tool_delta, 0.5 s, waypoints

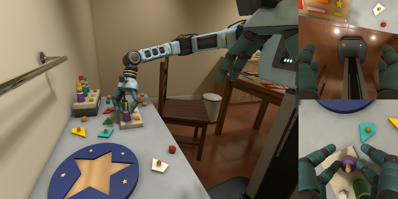R -98 284 556, -10 87 -49, -98 0 21, 42, tips 19 -29 131, 19 30 131, -19 22 134, -19 -22 134. L 189 72 238, 0 100 0, -39 0 92, 112, tips 19 66 131, 19 -66 131, -19 -66 131, -19 66 131. Base. Camera 368, 1 39 92, 100 -2 0

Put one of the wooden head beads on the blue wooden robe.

R513498443499501500499t500500500i500500500m500510498r500489498 L500500500 B500500500
